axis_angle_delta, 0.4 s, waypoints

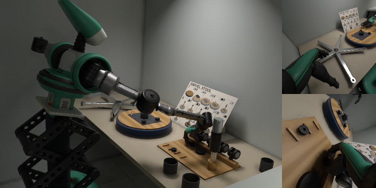R 612 -392 25, 30 7 -95, -19 98 2, 36, tips 14 21 124, 23 71 125, 7 73 126, -10 40 66, -21 39 59. L 370 524 229, -14 -46 -88, -96 29 0, 96, tips 15 12 123, 21 -106 124, 4 -106 125, -12 -107 122, -28 -104 102. Base. Camera -478 -1505 761, 52 80 -29, 84 -53 5

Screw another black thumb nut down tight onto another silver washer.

right position: 0.0 -0.2 -0.6; rotation: -0.97 0.24 -0.06 0.4; gripper: 3.0; thumb: 0.0 0.5 0.0; index: 0.1 -0.3 0.1; middle: 0.0 -0.6 0.0; ring: 0.0 0.0 0.0; little: 0.1 0.0 -0.1
left position: 0.1 -0.1 0.1; rotation: 0.81 0.59 -0.04 0.4
base: 0.0 0.0 0.0
